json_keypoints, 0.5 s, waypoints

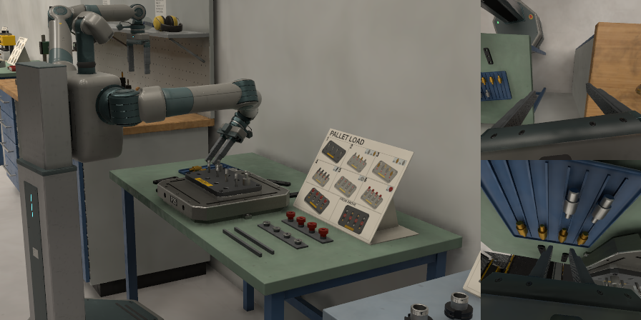R 533 -89 75, -69 4 -72, -6 -100 0, 42. L 541 469 393, 0 0 -100, 0 100 0, 128. Base. Camera -980 -2135 703, 61 75 -24, 78 -63 0
{"right": {"points": [616.1, -93.5, 160.9, 534.7, -58.0, 74.5, 531.3, -119.7, 74.5]}, "left": {"points": [541.2, 469.2, 513.0, 541.0, 543.0, 392.9, 541.1, 395.0, 393.1]}, "base": [0.0, 0.0, 0.000]}

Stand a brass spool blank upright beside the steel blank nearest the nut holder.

{"right": {"points": [615.8, -98.8, 112.7, 533.4, -61.8, 27.9, 528.9, -123.4, 27.8]}, "left": {"points": [540.2, 469.1, 513.4, 540.1, 543.0, 393.3, 540.2, 395.0, 393.5]}, "base": [0.0, 0.1, 0.000]}
